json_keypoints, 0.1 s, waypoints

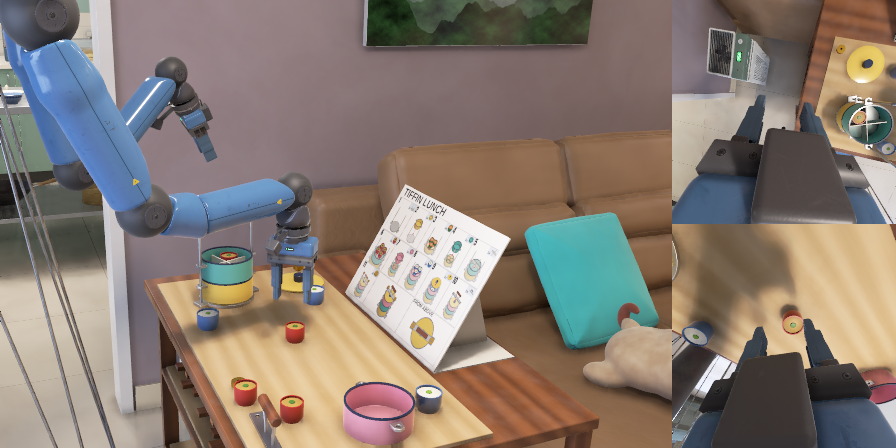R 535 -97 905, 0 1 -100, 81 -59 0, 54. L 484 381 1108, 41 16 -90, 2 -99 -17, 51. Base. Camera 3 -1484 1539, 39 87 -31, 91 -40 3
{"right": {"points": [535.3, -97.6, 1024.7, 505.6, -75.1, 904.8, 565.1, -118.5, 904.5]}, "left": {"points": [435.7, 361.5, 1216.3, 485.3, 346.3, 1102.4, 483.6, 416.1, 1114.4]}, "base": [0.0, 0.0, 0.000]}

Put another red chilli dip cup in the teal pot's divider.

{"right": {"points": [539.1, -116.3, 1017.0, 509.6, -94.1, 897.0, 568.9, -137.8, 897.0]}, "left": {"points": [437.0, 361.3, 1216.6, 486.2, 346.9, 1102.5, 483.9, 416.6, 1114.7]}, "base": [-0.3, 0.2, 0.000]}
